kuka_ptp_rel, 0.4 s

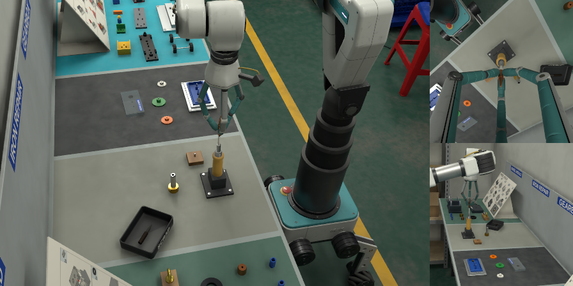R joints 112 1 -97 87 -73 85 -120, 420 178 214, 0 0 -100, 91 41 0, 6, tips 0 -10 199, 8 4 199, -9 5 199. Torso joints 292. Camera 624 996 973, -17 -70 -69, -98 20 3

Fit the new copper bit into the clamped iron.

PTP_REL {A1 -0.53, A2 -0.08, A3 -0.38, A4 0.13, A5 -0.51, A6 -0.47, A7 0.15}
GRIP(0.0)
